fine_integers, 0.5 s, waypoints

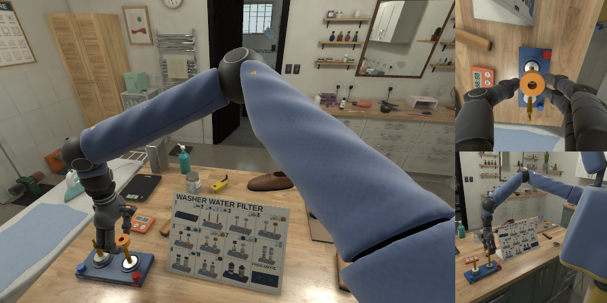R 677 212 169, 0 1 -100, -92 38 0, 39, tips 0 -31 176, 15 31 178, -15 30 178. Base. Camera 145 -24 787, 83 -22 -51, -25 -97 0
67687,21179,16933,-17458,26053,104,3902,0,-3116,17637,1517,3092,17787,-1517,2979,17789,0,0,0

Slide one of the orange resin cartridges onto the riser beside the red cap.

67656,21217,10237,-17456,26047,96,2461,0,-2182,17347,1517,2244,17591,-1517,2244,17606,58,-57,3
